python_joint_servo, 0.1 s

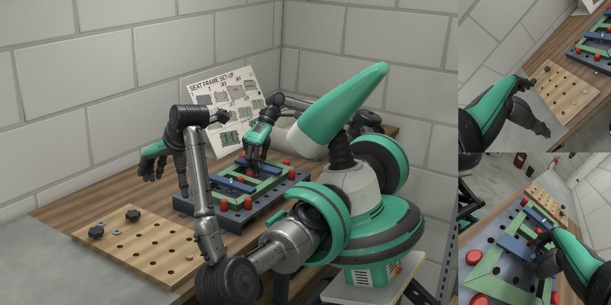R joints 110 66 -74 110 124 -77 -43, 470 -161 91, 1 4 -100, 1 100 4, 26, tips 15 26 124, 24 67 125, 7 67 125, -10 42 56, -22 41 51. L joints 134 92 -57 113 108 -108 15, 359 382 270, 0 0 -100, -97 24 0, 96, tips 15 12 123, 21 -106 124, 4 -106 125, -13 -107 122, -28 -104 102. Torso joints 122. Base. Camera -371 1155 804, 54 -74 -40, -81 -59 1
right.servo_j([1.916, 1.148, -1.300, 1.917, 2.160, -1.346, -0.759])
right.gripper.move(0.026)
right.move_thumb(0.015, 0.026, 0.124)
right.move_index(0.024, 0.067, 0.125)
right.move_middle(0.007, 0.067, 0.125)
right.move_ring(-0.010, 0.042, 0.056)
right.move_little(-0.022, 0.041, 0.051)
left.servo_j([2.336, 1.609, -0.993, 1.975, 1.889, -1.880, 0.255])
left.gripper.move(0.096)
left.move_thumb(0.015, 0.012, 0.123)
left.move_index(0.021, -0.106, 0.124)
left.move_middle(0.004, -0.106, 0.125)
left.move_ring(-0.013, -0.107, 0.122)
left.move_little(-0.028, -0.104, 0.102)
torso.move(0.122)
base.move(0.000, 0.000, 0.000)

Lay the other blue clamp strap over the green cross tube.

right.servo_j([1.908, 1.153, -1.301, 1.923, 2.155, -1.339, -0.762])
right.gripper.move(0.011)
right.move_thumb(0.018, 0.054, 0.114)
right.move_index(0.022, 0.052, 0.120)
right.move_middle(0.005, 0.053, 0.119)
right.move_ring(-0.011, 0.042, 0.056)
right.move_little(-0.021, 0.041, 0.051)
left.servo_j([2.336, 1.611, -0.993, 1.975, 1.890, -1.880, 0.254])
